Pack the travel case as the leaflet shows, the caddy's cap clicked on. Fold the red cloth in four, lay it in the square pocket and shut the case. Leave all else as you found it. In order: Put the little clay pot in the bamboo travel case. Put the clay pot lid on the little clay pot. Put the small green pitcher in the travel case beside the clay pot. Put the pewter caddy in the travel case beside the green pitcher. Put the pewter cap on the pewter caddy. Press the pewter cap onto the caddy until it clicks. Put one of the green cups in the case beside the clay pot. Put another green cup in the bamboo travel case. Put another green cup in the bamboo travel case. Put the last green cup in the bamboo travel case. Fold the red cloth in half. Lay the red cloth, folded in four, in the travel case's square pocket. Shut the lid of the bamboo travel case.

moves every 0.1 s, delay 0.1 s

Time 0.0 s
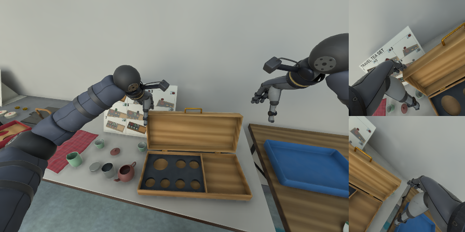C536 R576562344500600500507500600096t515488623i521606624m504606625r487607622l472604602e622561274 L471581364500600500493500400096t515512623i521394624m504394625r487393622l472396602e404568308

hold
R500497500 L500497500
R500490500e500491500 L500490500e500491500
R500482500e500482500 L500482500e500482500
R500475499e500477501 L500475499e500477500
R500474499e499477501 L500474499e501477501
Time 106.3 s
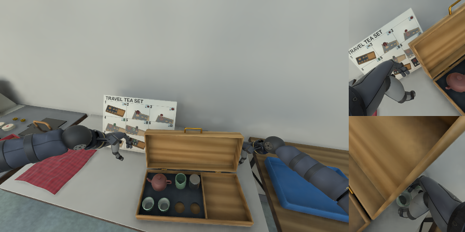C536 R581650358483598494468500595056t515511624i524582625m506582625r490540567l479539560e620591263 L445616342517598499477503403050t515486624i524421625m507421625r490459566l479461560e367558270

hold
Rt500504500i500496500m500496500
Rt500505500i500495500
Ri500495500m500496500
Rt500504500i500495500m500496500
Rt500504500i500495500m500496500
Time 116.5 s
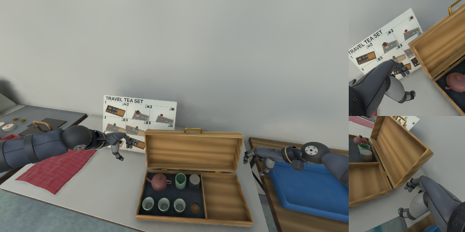C536 R591635337479598494442492581056t515512624i524582626m506582625r490540566l478539560e632577243 L445616342517598499477503403050t515486624i524421625m507421625r490459566l479461560e367558270

R503504555
R499505555501502500500
R495505554
R489506552501502500500
R481507548501502500500
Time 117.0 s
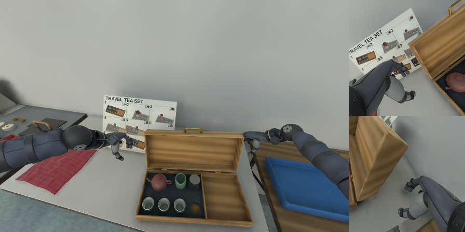C536 R591637366477597495444491582056t515512624i524582626m506582625r490540566l478539560e618587269 L445616342517598499477503403050t515486624i524421625m507421625r490459566l479461560e367558270

R478508539
R481509530501501500500
R489507519
R496504508
R500501501
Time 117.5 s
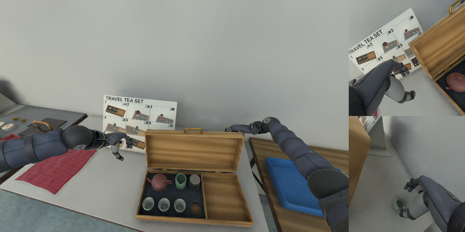C536 R583641382476597496445490583056t515512624i524582626m506582625r490540566l478539560e601588288 L445617342517598499477503403050t515486624i524421625m507421625r490459566l479461560e367558270

hold
hold
R500511500
R500521500
R499523499
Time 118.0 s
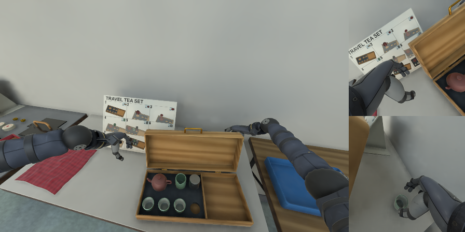C536 R583644382476597497445490583056t515512624i524582626m506582625r490540566l478539560e600588288 L445616342517598499477503403050t515486624i524421625m507421625r490459566l479461560e367558270

R500518500
R500511500
hold
hold
hold
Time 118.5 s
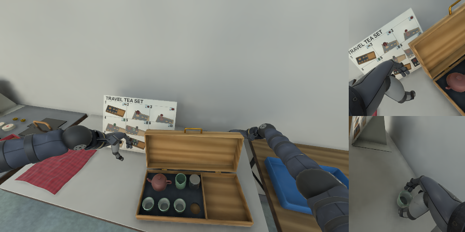C536 R582651382476597497445489583056t515512624i524582626m506582625r490540566l478539560e596591290 L445617342517598499477503403050t515486624i524421625m507421625r490459566l479461560e367558270

Rt500505500i500495499m500495500
hold
Rt500505500i500495500
Rt500504500i500495500m500495500
Rt500504500
Ri500495500m500496500
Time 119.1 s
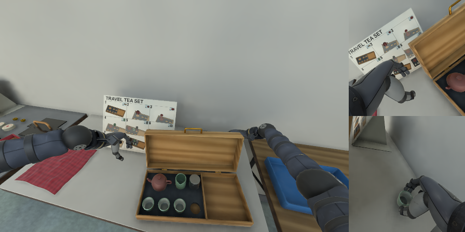C536 R582651382476597497445489583045t515517624i524576625m506577625r490540566l478539560e596591290 L445616342517598499477503403050t515486624i524421625m507421625r490459566l479461560e367558270

Rt500504500i500496500m500495500
Rt500499500i500501500m500500501
Rt501506500i499499500m500499500r500500499l500500499
Rt501511498i499496499m500496498r500500497l501500497
Rt501515497i499493499m500494497
Rm500493498r500500497
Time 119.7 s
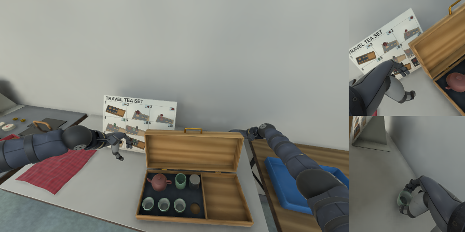C536 R582651382476597497445489583039t515520624i524573625m506574625r490540564l479539558e596591290 L445616342517598499477503403050t515486624i524421625m507421625r490459566l479461560e367558270

Rt501514498i499492499m500492499r500500497l501501497
hold
Rm500492498r500500497
Rr500500497l500500498
hold
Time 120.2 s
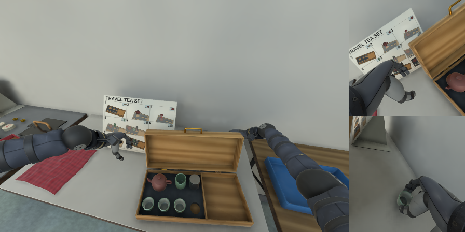C536 R582651382476597497445489583038t515520625i523572625m506573625r490540560l479540554e596591290 L445616342517598499477503403050t515486624i524421625m507421625r490459566l479461560e367558270

Rt500515497r500501497l500500498
hold
hold
R501495499i500494499r499501499l500501499
R502486497
R508479490e525493484
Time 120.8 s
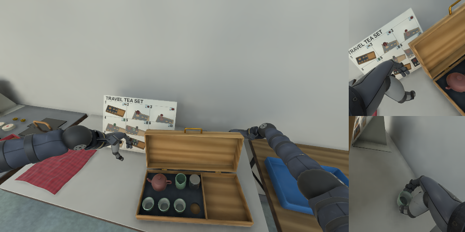C536 R583649382476597497445490583038t515520625i524572625m506573625r490541557l479541552e597591289 L445617342517598499477503403050t515486624i524421625m507421625r490459566l479461560e367558270

R518477478r500502499l500501499
R523479466
R521482456
R515485450
R508488447
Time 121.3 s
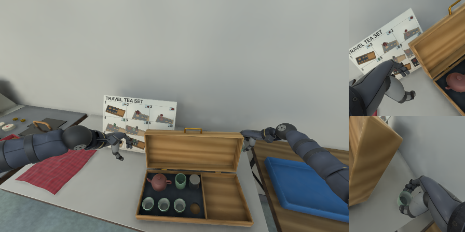C536 R591639366477597497445490583038t515520624i524572625m507573625r490543556l478542551e615588273 L445617342517598499477503403050t515486624i524421625m507421625r490459566l479461560e367558270

R502491446
R498492445
R494493445e524474452
R489494447e520468456
R481495449
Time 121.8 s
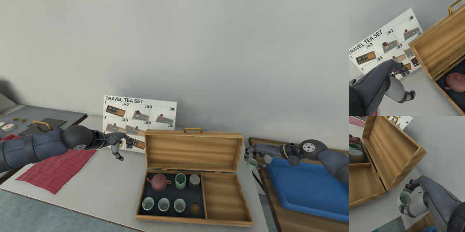C536 R591634337477597497445489583038t515520624i524572625m507573625r490543556l478542551e631580246 L445617342517598499477503403050t515486624i524421625m507421625r490459566l479461560e367558270

R473495453
R465496459
R459497465
R453497471
R450498477
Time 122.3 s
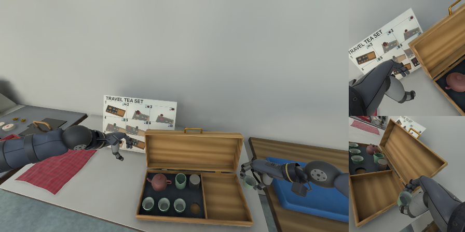C536 R573632315477597497445490583038t515520624i524572625m507573625r490543556l478542551e636566231 L445616342517598499477503403050t515486624i524421625m507421625r490459566l479461560e367558270

R448498482t502515497m499493498
R447499485
R446499487
R446499487
R447499487
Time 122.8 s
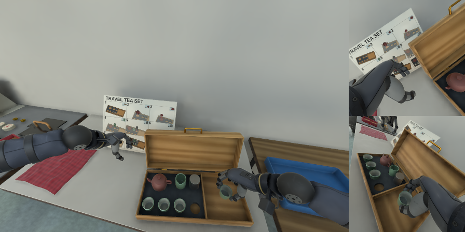C536 R545632306477597497445490583038t515520624i524572625m506573625r490543556l478542551e633576237 L445616342517598499477503403050t515486624i524421625m507421625r490459566l479461560e367558270

R447499487
R453507488
R463520491
R477528494e481527505
R490527497e491515498
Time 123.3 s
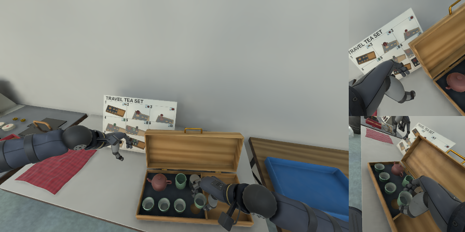C536 R521637301477597497445490583038t515520624i524572625m506573625r490543556l478542551e621600249 L445617342517598499477503403050t515486624i524421625m507421625r490459566l479461560e367558270

R498519499e497506496
hold
R500502500
R500500500
hold
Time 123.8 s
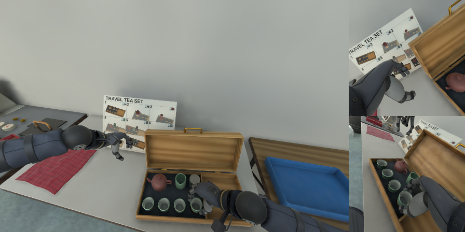C536 R520644300477597497445490583038t515520624i524572625m506573625r490543556l478542551e618604249 L445616342517598499477503403050t515486624i524421625m507421625r490459566l479461560e367558270

R500500500
R500502501
R499504501
R499505500
R500505500t500515497m500493498
R500505500
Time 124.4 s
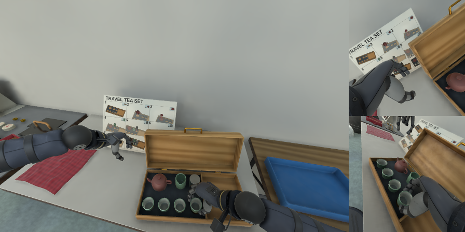C536 R520645301477597497445490583038t515520624i524572625m506573625r490543556l478542551e618604249 L445616342517598499477503403050t515486624i524421625m507421625r490459566l479461560e367558270

R500506500
R500506500
R500505500
R500505500
R500504500
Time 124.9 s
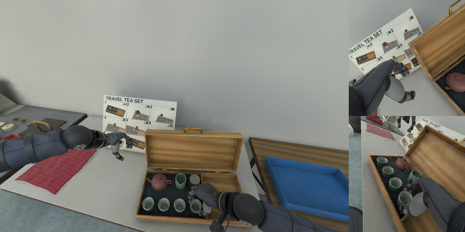C536 R520648301477597497445490583038t515520624i524572625m506573625r490543556l478542551e618605248 L445616342517598499477503403050t515486624i524421625m507421625r490459566l479461560e367558270

hold
hold
Rt500507499i499497499m500496499 Lt500497500i500501500m500501500
Rt500499500i500499500m500499500 Lt500492500i500504500m500503500r500500499l500500499
Rt500498500i500501500m500501500 Lt500497500i500501500m500501500r500501500l500501500
Rt500498500i500503500m500503500 Lt500493499i500504500m500504500r500500499l500500499
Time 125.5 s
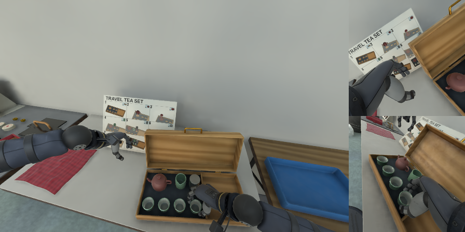C536 R520649301477597497445490583039t515519624i524573625m506573625r490543556l478542551e617606247 L445616342517598499477503403046t515483624i523422625m507422625r490459566l479461560e367558270

Rt500497500i500504500m500504500 Lt500503500i500499500m500500501r500500501l500500501
Rt500495500i500506500m500505500r500499502l500499501
Rt500497500i500504500r500497504l501497503 Lm500499500
Rr500499505l501498505
Rr500499503
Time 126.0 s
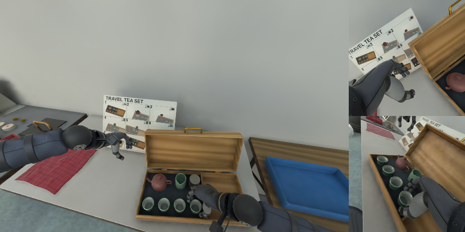C536 R520649301477597497445490583050t515514625i524579625m506579626r490542558l478541552e617606247 L445616342517598499477503403045t515483624i524423625m507423626r490460566l479461560e367558270

Rr500501504l500500502
Rl500501503
Rr500501503l500500503
R500496500r500500502 L498500502500501500500
R500488500 L495499505500502500500
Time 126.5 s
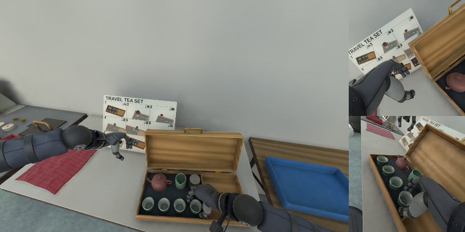C536 R520649301477597497445490583050t514514624i524579625m506579626r490542563l478540557e617606247 L445616342517598499477503403046t515483624i524422625m507423625r490460566l479461560e367558270

R499481502500503500500r500499501l500500501 L492499508500503500500
R498477505500506499500r500499501 L490499510500504500500
R496477511500510499500l501500501 L489498512500505500500
R494479519499515499500r500499501 L488497513500505500500
R491481524499518499500 L487497513500505500500
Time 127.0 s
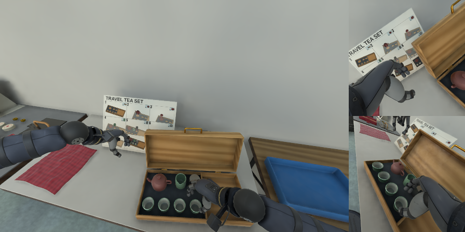C536 R519640303477597499452490587050t515514624i524579625m506579626r490541565l478539559e616606251 L440616347517598498471503404046t515483624i524422625m507423625r490460566l479461560e366558270

R489481526499519499500 L487497513500505500500
R487481525499518499500 L487496513500506500500
R485482523499518499500 L487496514500506500500
R483483521499519499500 L487496514500505500500
R480483520499519499500e455506533 L487497513500505500500
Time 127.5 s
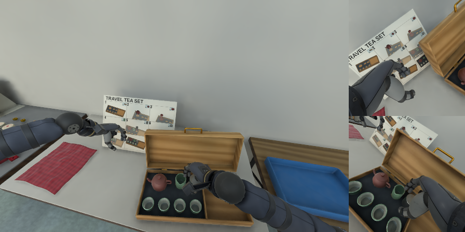C536 R513630316479598504484492598050t515514624i524579625m506579626r490540566l479539559e599615265 L434614354517598496461503408046t515483624i524422625m507423625r490460566l479461560e367557271

R477483517499518499500 L486497513500505500500
R475483515499518499500 L486497513500506500500
R473484511499518499500e450494529 L487497513500506500500
R471484507499518499500e454485531 L487498513500505500500
R471486503499516500500e472460543 L488499512500505500500
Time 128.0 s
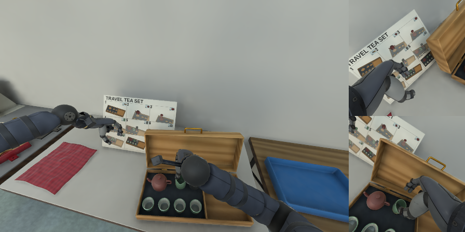C536 R501621325482598508518495598050t515514624i524579625m506579626r490540566l479539559e574616282 L427612361517598494452502412046t515483624i524422625m507423625r490460566l479461560e369557274

R477490500499513500500e490437550 L491500510500504500500
R485494500499511499500e495435543 L493500508501503500500
R486495499499510500500e488446530 L494500507500503500500
R481494497498511501500e478448524 L493503507500503500500
R475494495498514500500e467448520 L491507508500504500500
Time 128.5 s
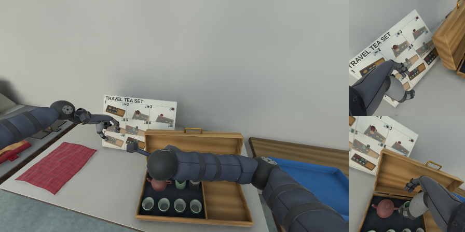C536 R489616326485598512541495591050t515514624i524579625m506579626r490540566l479539559e564590302 L422612366516598493446503416046t515483624i524422625m507423625r490460566l479461560e370558277

R477498495499514500500e466460512 L492509507500504500500
R483502496499511500500e473477505 L495509504500503500500
R491503497499507501500e486489502 L499506501
hold
hold
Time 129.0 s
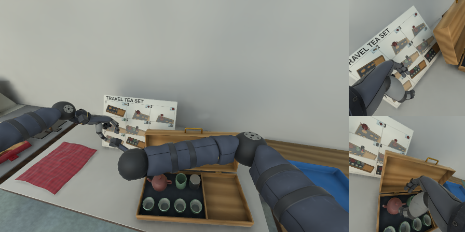C536 R480615324487598513559497581050t515514624i524579625m506579626r490540566l479539559e550572308 L419616369516598492441503419046t515483624i524422625m507423625r490460566l479461560e373560280

hold
hold
B500500503
B500500509
B500500517
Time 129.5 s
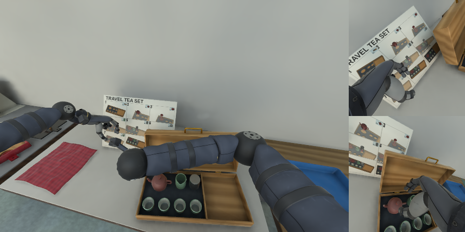C536 R480615324487598512559498581050t515514624i524579625m506579626r490540566l479539559e550572308 L419616369516598492441503419046t515483624i524422625m507423625r490460566l479461560e372560280

B500500526
B500500534
L498500500 B500500542
R499500500 B500500549
L499500499 B500500556
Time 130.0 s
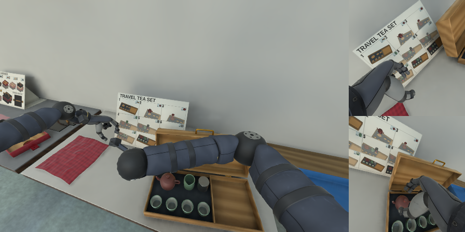C536 R480615324487598512559498581050t515514624i524579625m506579626r490540566l479539559e550572308 L419616369516598492441503419046t515483624i524422625m507423625r490460566l479461560e372560280

R499500499 B500500561
B500500567
B500500572
L500499499 B500500576
B500500579
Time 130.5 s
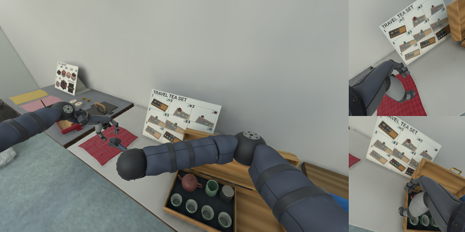C536 R479616324487598512559498581050t515514624i524579625m506579626r490540566l479539559e550572308 L418616369516598492441503419046t515483624i524422625m507423625r490460566l479461560e372560279

B500500582
B500500584
R499500500500499500500 L500500499 B500500585
B500500585
B500500585
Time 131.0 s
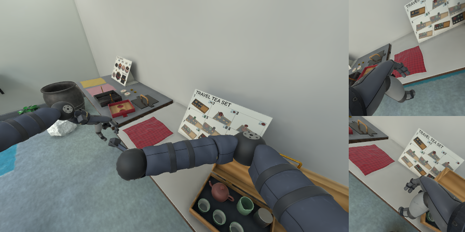C536 R479616324487598512559498581050t515514624i524579625m506579626r490540566l479539559e550572308 L418616369516598492441503419046t515483624i524422625m507423625r490460566l479461560e372560279

R501499499 B500500583
B500500581
B500500577
B500500574
B500500569
